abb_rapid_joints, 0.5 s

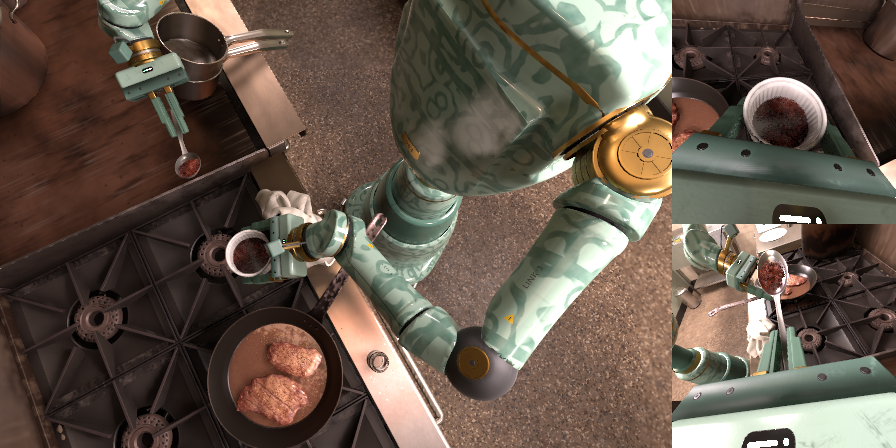R joints 64 50 -67 71 156 -81 -59, 528 -221 1203, 8 87 -49, 100 -9 0, 10. L joints 76 29 -108 105 21 -61 108, 524 34 1112, 76 -35 -54, -42 -91 1, 87. Torso joints 538. Camera 451 241 1907, -13 -22 -97, -87 48 1
T_ROB_R: MoveAbsJ [64.2,50.0,-66.6,71.0,156.3,-80.7,-58.6], vmax, fine, tool0;
T_ROB_R: g_MoveTo 10.5;
T_ROB_L: MoveAbsJ [75.8,28.8,-108.4,104.9,21.5,-60.8,108.5], vmax, fine, tool0;
T_ROB_L: g_MoveTo 87.5;
Set_torso [538.5];

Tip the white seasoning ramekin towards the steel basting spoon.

T_ROB_R: MoveAbsJ [62.0,49.6,-63.0,69.8,156.9,-83.0,-58.4], vmax, fine, tool0;
T_ROB_R: g_MoveTo 0.0;
T_ROB_L: MoveAbsJ [71.9,48.5,-111.7,125.5,11.8,-66.6,112.5], vmax, fine, tool0;
T_ROB_L: g_MoveTo 76.0;
